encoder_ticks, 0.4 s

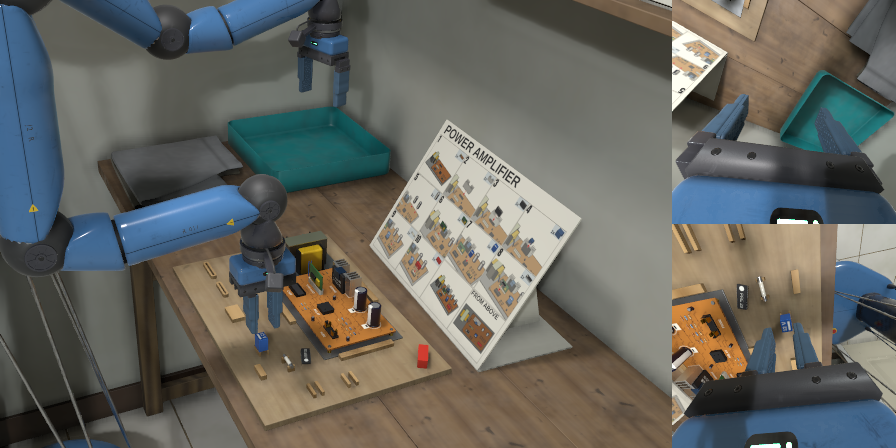R joints 4 -8 107 0 -99 -94, 383 -234 72, 1 0 -100, -100 -1 -1, 28. L joints -3 47 63 0 -110 20, 679 187 277, 0 0 -100, -29 96 0, 94. Torso joints 784. Base. Camera -13 -1243 870, 40 77 -49, 90 -44 4
2089,1952,3268,2050,927,977,28,2017,2579,2769,2049,797,2273,94,784,0,0,2048

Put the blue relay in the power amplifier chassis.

2096,1944,3269,2047,932,970,28,2017,2578,2770,2048,796,2273,94,784,0,0,2048
